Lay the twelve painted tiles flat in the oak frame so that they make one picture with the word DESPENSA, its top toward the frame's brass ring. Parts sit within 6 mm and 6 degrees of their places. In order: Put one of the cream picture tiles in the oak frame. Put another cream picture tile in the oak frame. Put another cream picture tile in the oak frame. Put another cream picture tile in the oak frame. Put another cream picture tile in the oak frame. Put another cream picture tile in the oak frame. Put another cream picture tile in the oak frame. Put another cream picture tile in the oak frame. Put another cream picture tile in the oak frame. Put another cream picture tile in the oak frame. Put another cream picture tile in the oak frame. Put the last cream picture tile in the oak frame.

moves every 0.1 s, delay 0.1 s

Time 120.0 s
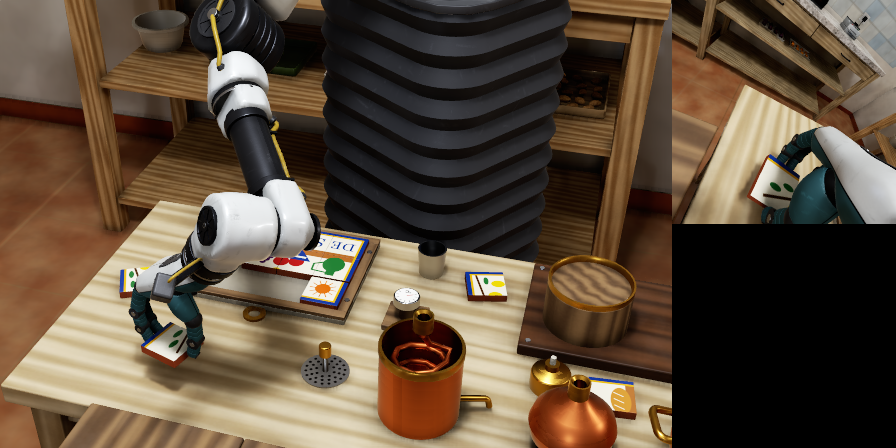C534 R453694467500600500415500553050t515512625i523578626m506578626r490543556l478542551e473620531

R510498511501484502500
R515498517501477502500
R519498521501471502500
R521498524501467502500
R522499524500466503500
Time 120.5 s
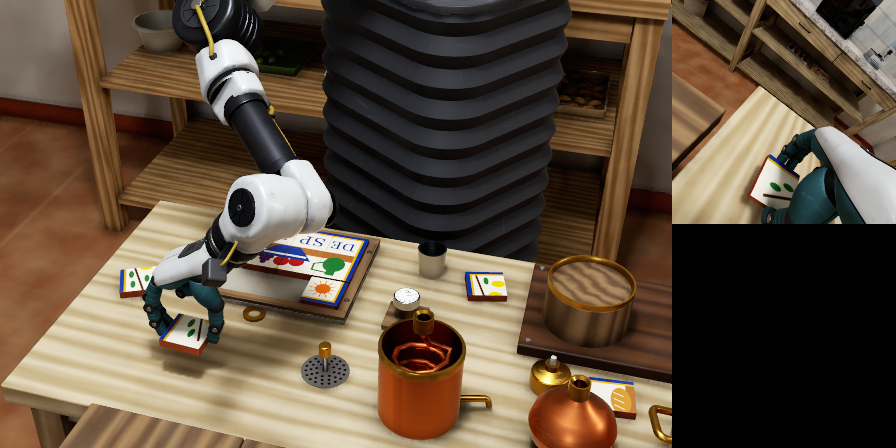C534 R457694472498600500405498531050t515512625i523578626m506578626r490543556l478542551e465618541

R522499524500466503500
R522499524500466503500
R522499524500466503500
R522499524499466502500
R522499524498466502500
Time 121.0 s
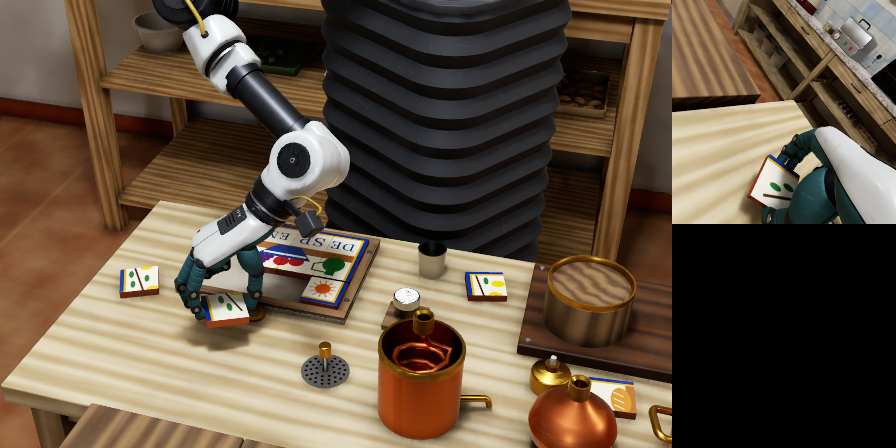C534 R468694485492600498406492467050t515512625i523578626m506578626r490543556l478542551e456616558

R522499524498465502500
R522499524498465502500
R521499523498466502500
R520501521498469502500
R518504519498472501500
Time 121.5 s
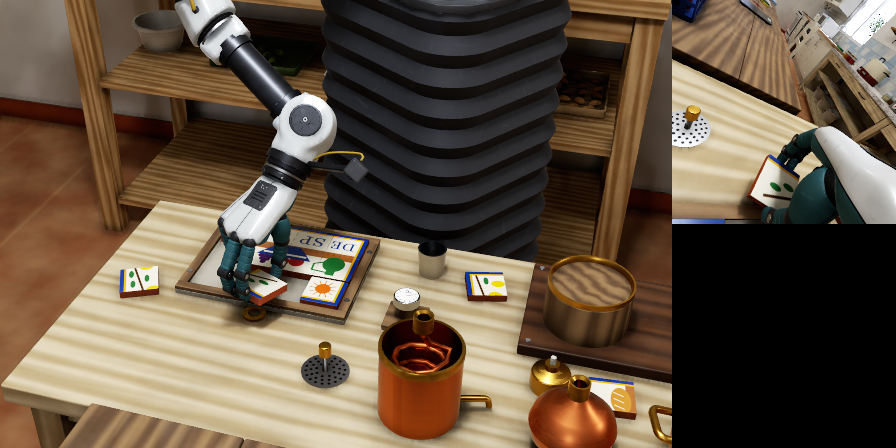C534 R478694497492599490442487420050t515512625i523578626m506578626r490543556l478542551e451610575

R514507515498478500500
R509508511499485500500
R505506505500493500500
R503504501500497500500
R502501499
